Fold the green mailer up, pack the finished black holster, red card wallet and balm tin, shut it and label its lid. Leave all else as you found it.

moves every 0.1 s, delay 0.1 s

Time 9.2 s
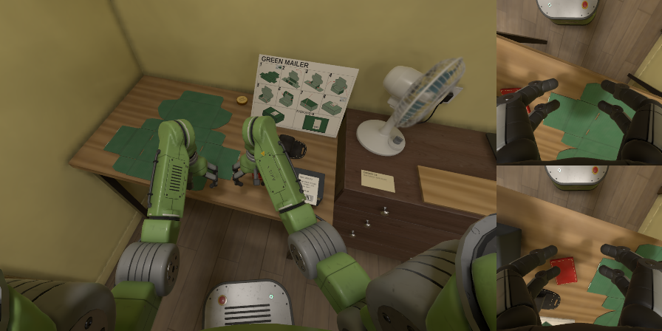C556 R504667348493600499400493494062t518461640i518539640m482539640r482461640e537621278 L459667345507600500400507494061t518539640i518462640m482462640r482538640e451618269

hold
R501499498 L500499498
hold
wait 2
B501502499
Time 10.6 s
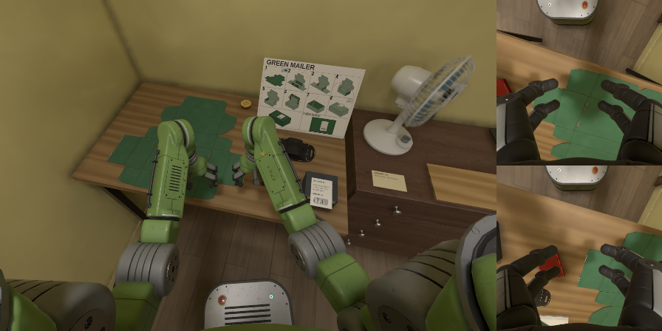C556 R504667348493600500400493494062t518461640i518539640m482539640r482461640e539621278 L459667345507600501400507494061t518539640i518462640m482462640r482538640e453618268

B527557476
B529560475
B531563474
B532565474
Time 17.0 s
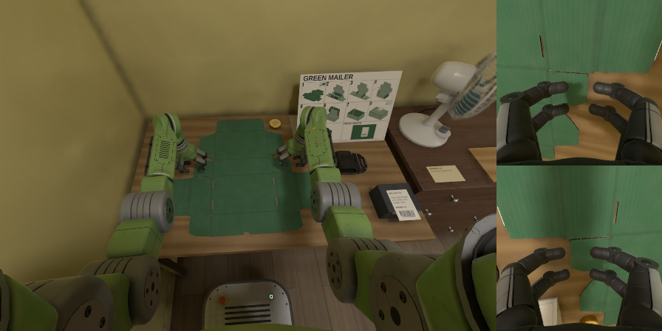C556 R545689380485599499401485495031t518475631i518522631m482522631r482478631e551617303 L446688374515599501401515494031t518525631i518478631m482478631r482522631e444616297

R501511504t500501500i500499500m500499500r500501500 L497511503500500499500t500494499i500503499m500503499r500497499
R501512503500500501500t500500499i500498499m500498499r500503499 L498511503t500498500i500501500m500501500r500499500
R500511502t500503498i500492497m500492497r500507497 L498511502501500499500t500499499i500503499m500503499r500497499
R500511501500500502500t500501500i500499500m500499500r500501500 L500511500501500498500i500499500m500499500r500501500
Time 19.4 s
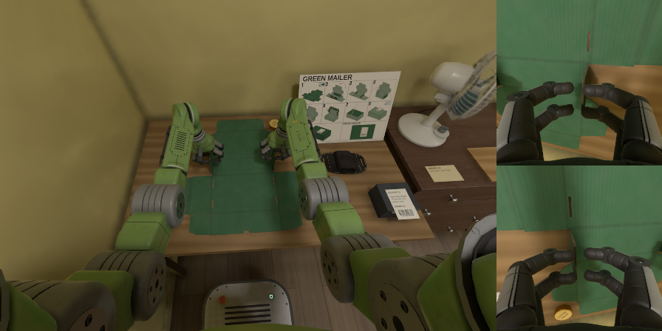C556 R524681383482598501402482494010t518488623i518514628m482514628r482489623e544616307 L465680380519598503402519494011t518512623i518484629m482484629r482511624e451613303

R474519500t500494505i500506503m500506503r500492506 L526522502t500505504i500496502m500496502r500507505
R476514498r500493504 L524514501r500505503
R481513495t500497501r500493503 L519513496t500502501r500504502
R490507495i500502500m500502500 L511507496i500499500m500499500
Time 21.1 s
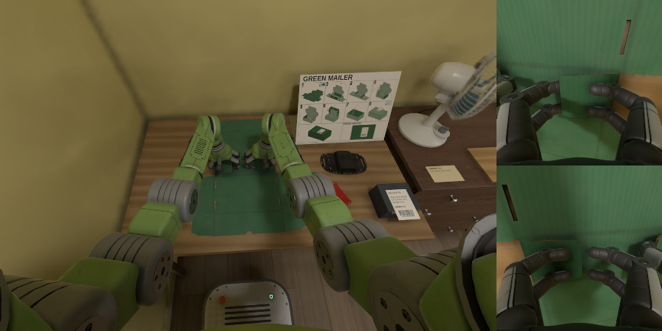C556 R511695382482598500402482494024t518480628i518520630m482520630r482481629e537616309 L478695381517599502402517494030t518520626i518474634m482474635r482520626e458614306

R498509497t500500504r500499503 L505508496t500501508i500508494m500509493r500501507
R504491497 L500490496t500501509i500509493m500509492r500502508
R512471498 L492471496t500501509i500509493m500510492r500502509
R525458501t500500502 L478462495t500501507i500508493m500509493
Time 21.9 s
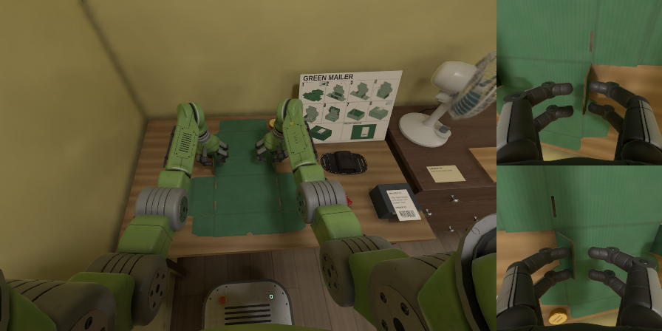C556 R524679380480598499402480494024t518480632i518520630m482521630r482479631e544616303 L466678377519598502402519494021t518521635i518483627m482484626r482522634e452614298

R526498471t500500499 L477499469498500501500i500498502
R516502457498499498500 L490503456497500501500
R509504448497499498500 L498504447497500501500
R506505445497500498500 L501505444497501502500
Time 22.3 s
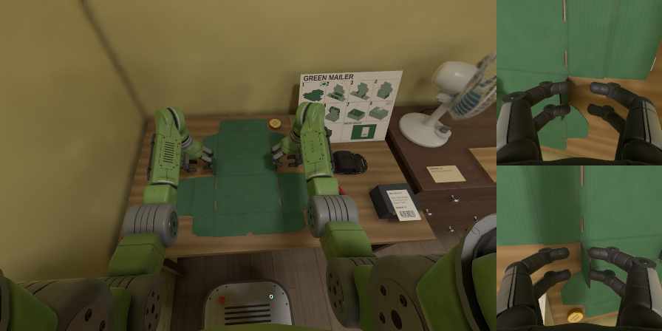C556 R537677369482598498402482494024t518480631i518520630m482521630r482479631e549621293 L455677365519598500402519494025t518521631i518480630m482480630r482520631e448619287

R505505445497500498500 L502505445497501502500
R506506446497500498500 L502506446497500501500
R506506447496500498500 L501507446496500501500
R505506447496500498500e500504477 L501506446496500501500e503501455
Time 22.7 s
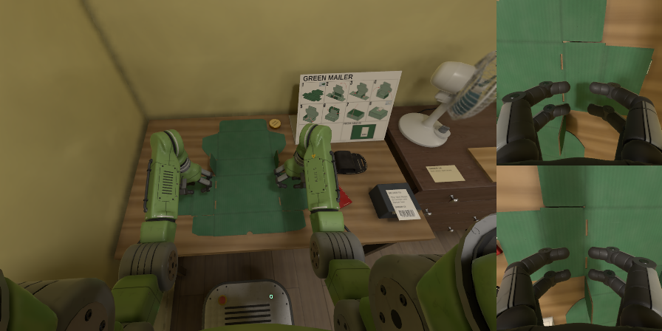C556 R539680348484599495401484495024t518480631i518520630m482521630r482479631e549627274 L455679343517599497402516494025t518521631i518480631m482480630r482520631e449625268

R505505449 L501505449497500501500
R503504467499500499500 L501503468498500501500
R501502486 L501502487
hold
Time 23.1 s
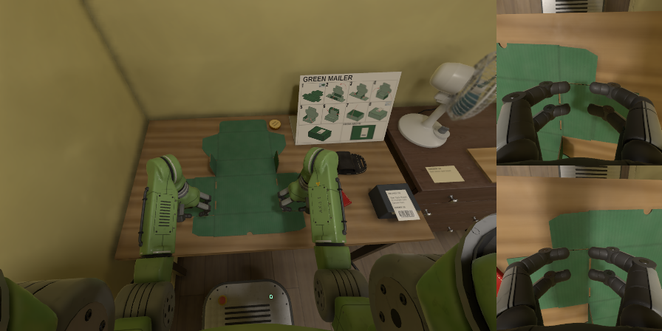C556 R541683329486599492401486495024t518480631i518520630m482521630r482479631e549630258 L455682324515599494401515493025t518521631i518480631m482480630r482520631e450626251

hold
hold
hold
hold
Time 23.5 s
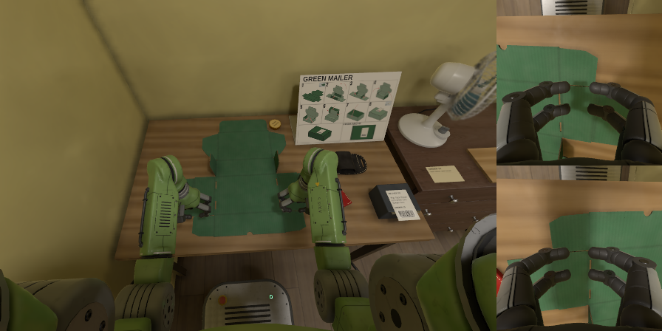C556 R541683328486599491401486495024t518480631i518520630m482521630r482479631e549630257 L455683323515599493401515493025t518521631i518480631m482480630r482520631e450626250

L500499497
hold
hold
hold
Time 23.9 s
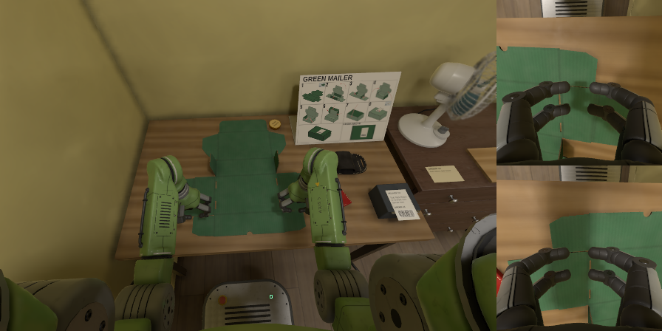C556 R541683328486599491401486495024t518480631i518520630m482521630r482479631e549630258 L455682323515599493401515493025t518521631i518480631m482480630r482520631e450626251

R512514494500500501500 L494514493
R524528488 L489528487500500499500
R526532487500501502500 L490532486500500498500
R520528490500501502500 L492527489500500498500
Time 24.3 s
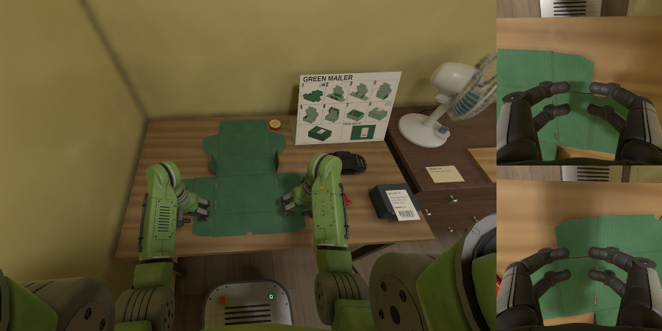C556 R546689326485598490401485495024t518480631i518520630m482521630r482479631e549632255 L453688320516598492401515493025t518521631i518480631m482480630r482520631e450628248

R511521494500500502500 L496521493501500498500
R503515497500500502500 L499515497501500497500
R498507499 L503507499
R495503498 L505502499
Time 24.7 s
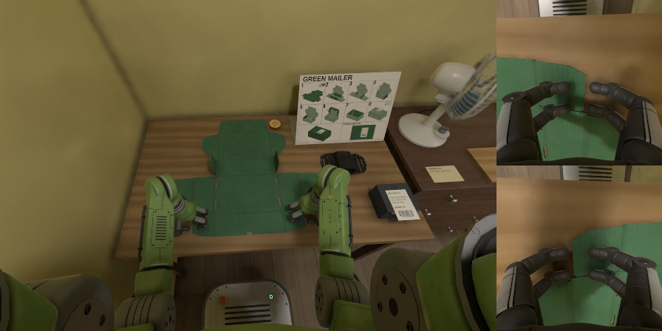C556 R551698324482598490402481496024t518480631i518520630m482521630r482480629e549634254 L451698318520598493402519493025t518521631i518480631m482480630r482520630e450631246

R493502498500500501500r500499503 L507502499
R492502498r500499503 L507502500
R492502498 L507501500r500501502
R492501498r500499503 L507500499
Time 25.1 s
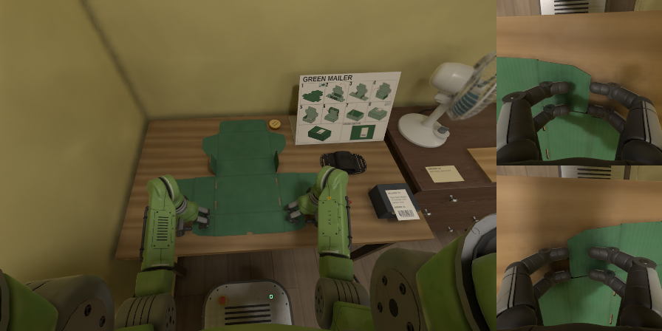C556 R550698324482598492402481496025t518479631i518520630m482521630r482480629e549635253 L453698318519598494402519493025t518521631i518480631m482480630r482521629e450631246

R492494498r500501503 L508492499r500499502
R491485498t500504499 L508484499t500496499
R489479498r500505500 L509478500t500493498r500495500
R487478497t500509496r500507499 L512477499t500491496r500492498
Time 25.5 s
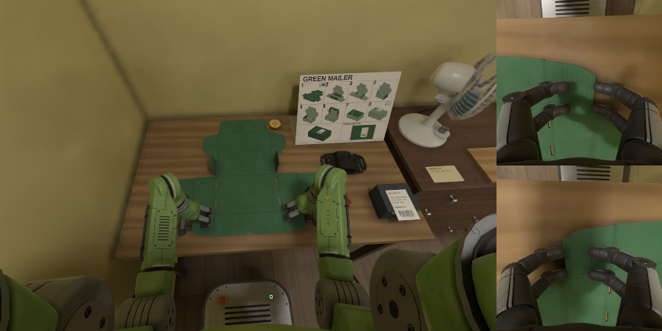C556 R548695323482598492402482496031t519473633i518520630m482521630r482474633e549634252 L454695318519598494402519493031t518527633i518480631m482480630r482526633e450630245

R484479497t500510495r500509498 L516479499t500489495r500490497
R481482497t500511495r500511497 L519483499t500488495r500489497
R479485497t500501500r500517495 L521485500t500499500r500485496
R477489497t500498501r500520493 L523488500t500503502r500482495
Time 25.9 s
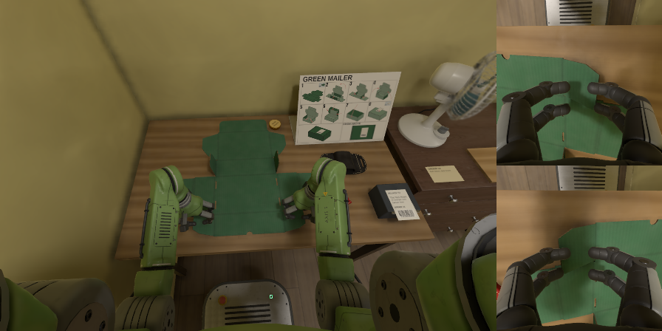C556 R544686324482598492402482497022t518482629i518520630m482521630r482467635e549632253 L459686319519598494402518493021t518517629i518480631m482480630r482531633e450628246

R475496497t500497502r500524493 L525497500r500480495
R473506497t500498501r500523494 L526506500r500481497
R471516497r500518498 L526516501t500504502
R471525497t500493505r500511502 L526524501t500507504r500493503
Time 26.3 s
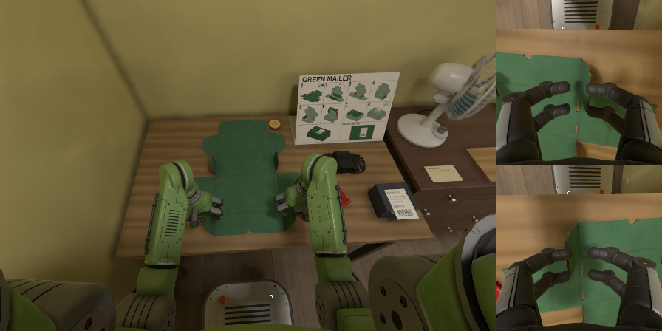C556 R535681325483598494402482497019t518485626i518520630m482521630r482482625e548631254 L467680321518598496402518492019t518515627i518480631m482480630r482516625e450628249

R473525498r500501505 L526523502t500504502r500505508
R474513500t500499501r500497505 L526513502t500501501r500505505
R476514497t500501500r500494505 L524514499t500499500r500507504
R479517496r500492505 L521517498r500507504
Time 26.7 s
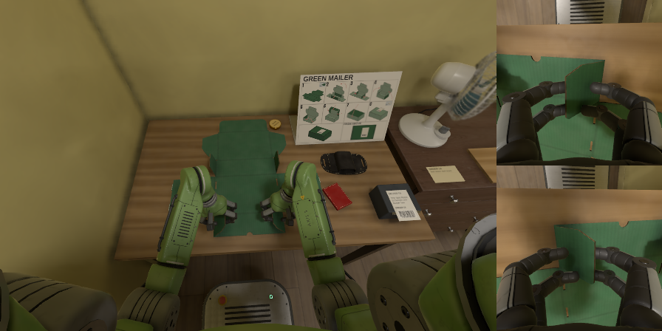C556 R524689322482598491402481496026t518479631i518521631m482521630r482491627e548634251 L479689319519598493402519493026t518521631i518480631m482480630r482511629e451631247

R483521496i500499499r500492505 L517522498r500507504
R486524498t500501501m500497498r500490507 L513525499m500503498
R493520498i500494496r500486511 L506516501m500501500r500504501
R495513498i500492494m500493496r500484513 L503513500
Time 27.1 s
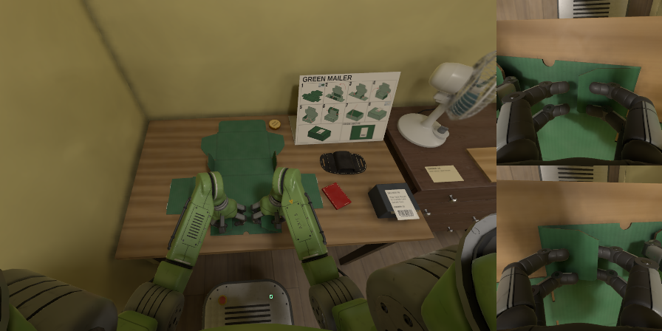C556 R517696323483598492402483496031t518480626i518527635m482525634r482491622e548637254 L485696321519598494402519493025t518520630i518479631m482479630r482519628e452633251

Rt500501506i500490492m500492495r500482514 Lr500504506
R497508498t500501507i500490491m500492494r500480515 L501509499t500500502r500504507
R502493499t500502508i500489490m500491493r500477516 L496495499r500504508
R508477499t500502508i500489489m500491492r500475516 L490478499t500500503r500505508
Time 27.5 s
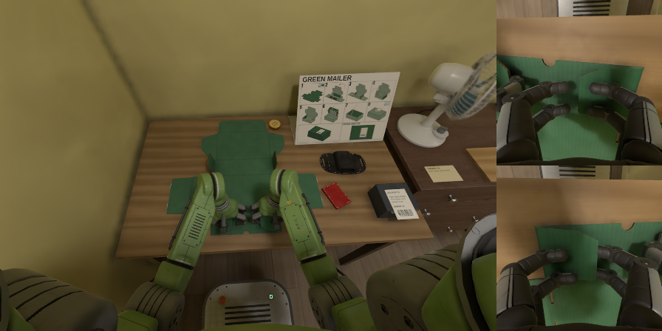C556 R517697324485599493401484496031t518478626i518526635m482524634r482490622e548637255 L486696322518598495402518493025t518520629i518479631m482479631r482520627e452634252

R516469499t500502507i500489489m500492493r500473515 L483466499t500500501r500505506
R522467499t500502504r500478511 L476463498r500502502
R530469500t500500501i500500501m500501501r500501499 L469468496t500500499r500499500
R537476500t500500497i500505506m500504504r500513494 L464476496r500497496
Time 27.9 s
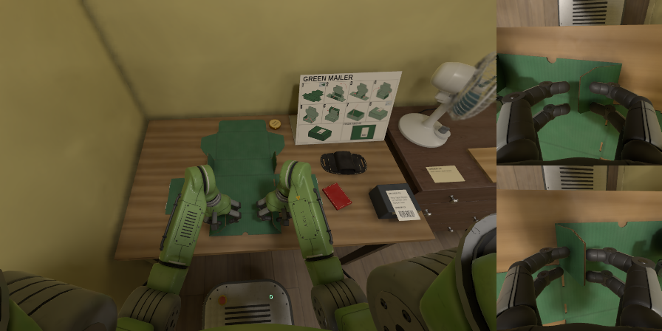C556 R523685322482598491402481496018t518480634i518514624m482516626r482464638e548634252 L479685319520598493402520493025t518521632i518480631m482479631r482525636e451630248

R541484501t500499496i500506507r500515493 L459484497r500496495
R540490502m500503503r500510495 L460490498
R527495502 L474495498
L489498498
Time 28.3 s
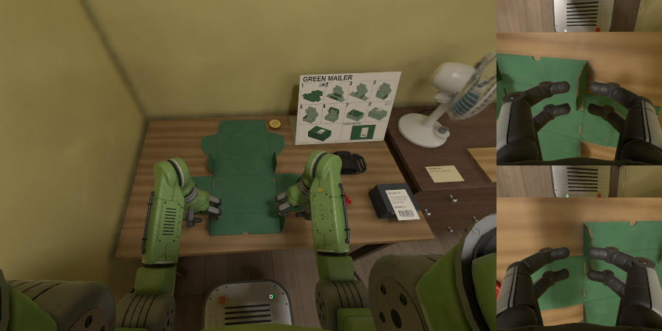C556 R539678323480598491402480496024t518480631i518520630m482519630r482478632e549630253 L463677319521598494402520493025t518521631i518480631m482479631r482521631e450627247

hold
hold
hold
R500500521501500500500 L496500522501500500500
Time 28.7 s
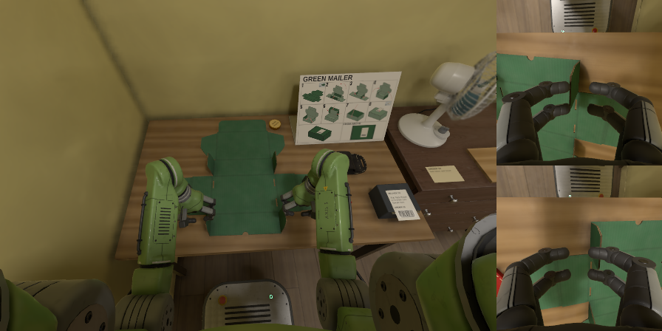C556 R541677323481598491402480496024t518480631i518520631m482520631r482479631e549629253 L461677318520598493402520493025t518521631i518480631m482479631r482520631e450626246

R501500543502500500500 L491500545502500500500
R501500554502501500500 L488500556502501500500
R500501555502501500500 L488500556502501500500
R500500554503501500500 L488499555503500501500
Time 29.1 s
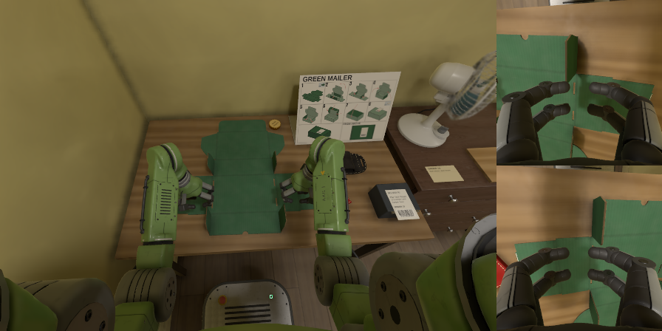C556 R542677338481598492402480496025t518479631i518520631m482520631r482479631e550629267 L458677334520598494402520494025t518521631i518480631m482479631r482520631e449626261

R500498552504501500500 L488498553504500501500
R500498550504501500500 L489498552504500500500
R500498551504501500500 L489499552504501500500
R500499552 L489500553
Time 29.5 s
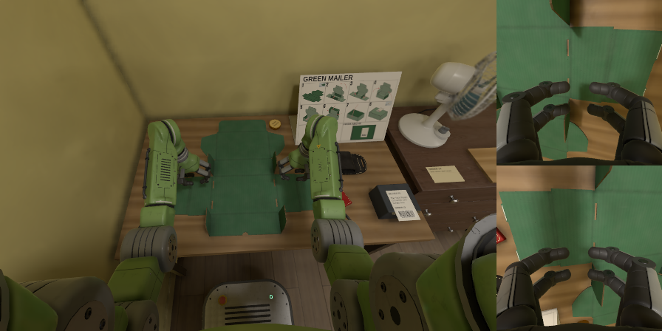C556 R542678360481598495402480497025t518479631i518520631m482520631r482479631e550626286 L453677356520598497402520496025t518521631i518480631m482479631r482520631e447622281

R497502548503500500500 L492502550503500500500
R485513532503500500500 L507512534
R473522513 L523522515
R469519500 L531519502502500501500
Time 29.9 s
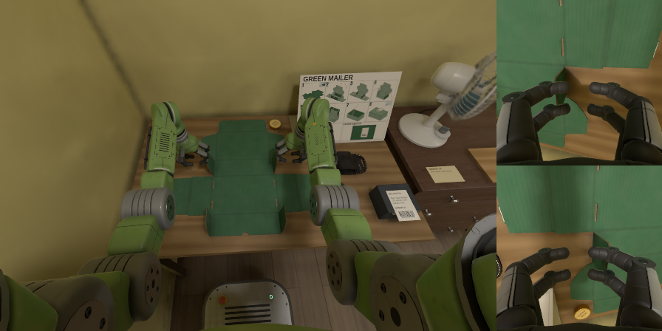C556 R539680379481598498402480496025t518479631i518520631m482520631r482479631e550619302 L452680376520598499402520497025t518521631i518480631m482479631r482520631e445615298

R470512496 L531511498
R471507498 L530511498
R471506499 L529506501
R472507498 L527508500
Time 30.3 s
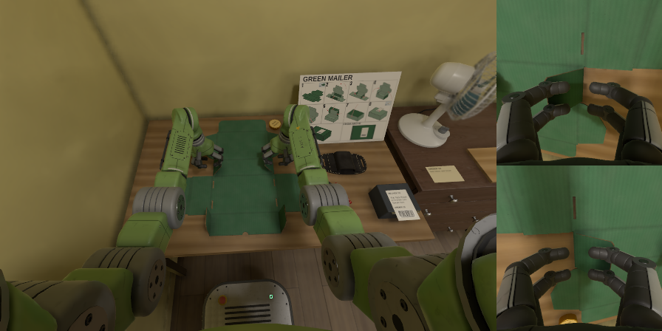C556 R527686380481598499402481496025t518479631i518520631m482520631r482479631e544620304 L464685378519598501402519497025t518521631i518480631m482479630r482520631e451616301

R474510497 L526510499
R477514497 L524513499
R480517497 L520517499
R485522498 L515522499
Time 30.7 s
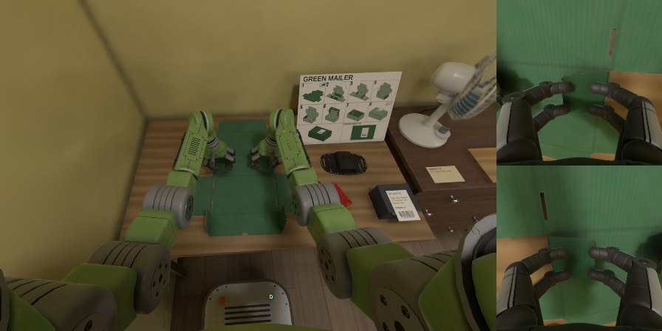C556 R516691379481598499402481496025t518479631i518520631m482520631r482479631e540620304 L476690378519598501402519497025t518521631i518480631m482480630r482520631e456616301

R489523499 L511523499
R494515499 L506515499
hold
R497511496499500501500
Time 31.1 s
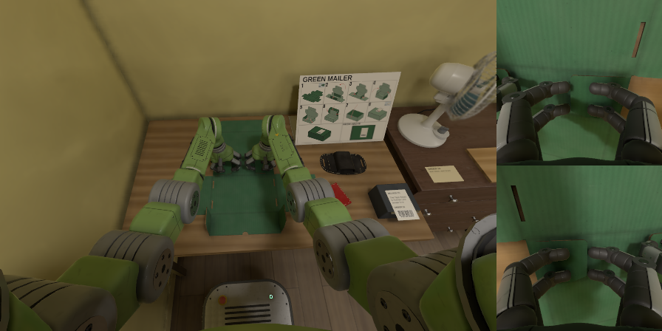C556 R511697381482598500402482496024t518480628i518520631m482520631r482480629e537619308 L480697380518598502402518497025t518520629i518480631m482480631r482520629e458615306

R498508496t500499504r500499503 L501507497t500500503r500501502
R503494497 L497492497r500501503
R509477497 L491475497t500501504
R517464499t500499503r500500502 L482462498
